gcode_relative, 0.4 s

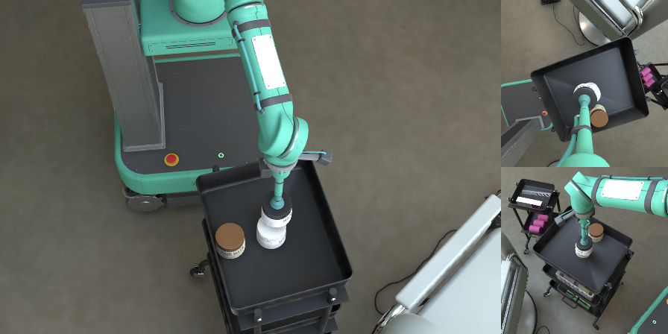R 199 -636 817, 0 1 -100, 0 -100 -1, 0. Camera 68 -1337 2291, 5 48 -88, 100 -10 0

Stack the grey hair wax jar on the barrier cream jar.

G91 G1 X-11.5 Y-18.8 Z-12.6 A-0.2 B-0.1 C0.0 S0.0
